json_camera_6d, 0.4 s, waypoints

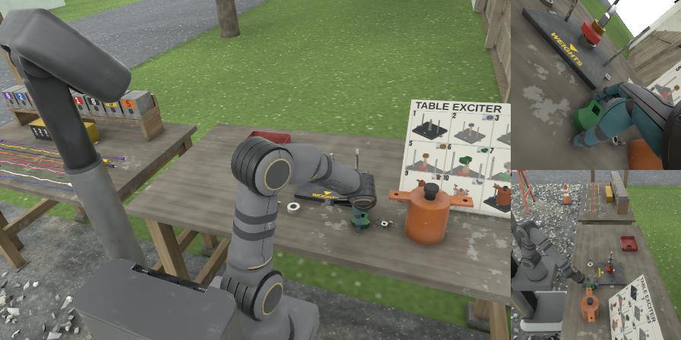R 299 139 1006, 13 83 54, 40 -55 74, 68, tips 13 -1 105, 20 80 106, 5 79 105. Base. Camera 1532, -13 -83 -54
{"arm": {"position": [0.299, 0.139, 1.006], "rotation": [-0.909, -0.119, 0.399, 0.395, -0.546, 0.739], "gripper": 0.068, "thumb": [0.013, -0.001, 0.105], "index": [0.020, 0.080, 0.106], "middle": [0.005, 0.079, 0.105]}, "base": [0.000, 0.000, 0.000]}

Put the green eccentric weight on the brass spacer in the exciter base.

{"arm": {"position": [0.299, 0.138, 1.006], "rotation": [-0.909, -0.119, 0.399, 0.395, -0.546, 0.738], "gripper": 0.056, "thumb": [0.013, 0.005, 0.105], "index": [0.020, 0.072, 0.105], "middle": [0.005, 0.070, 0.105]}, "base": [0.000, 0.000, 0.000]}
